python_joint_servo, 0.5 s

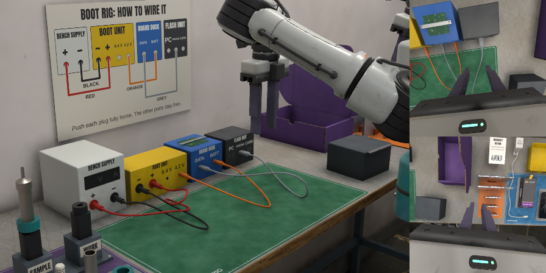R joints 141 71 -114 111 -76 96 -142, 425 -360 218, 25 0 -97, 0 -100 0, 22. L joints 118 21 -112 85 117 -82 63, 496 95 130, 1 0 -100, 11 -99 0, 50. Torso joints 283. Base. Camera -362 991 485, 74 -61 -29, -64 -77 -1
right.servo_j([2.456, 1.242, -1.993, 1.932, -1.321, 1.669, -2.482])
right.gripper.move(0.022)
left.servo_j([2.058, 0.368, -1.952, 1.478, 2.036, -1.433, 1.098])
left.gripper.move(0.050)
torso.move(0.283)
base.move(0.000, 0.000, 0.000)

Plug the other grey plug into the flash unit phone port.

right.servo_j([2.457, 1.242, -1.993, 1.933, -1.321, 1.670, -2.481])
left.servo_j([2.085, 0.397, -1.937, 1.532, 2.052, -1.456, 1.125])
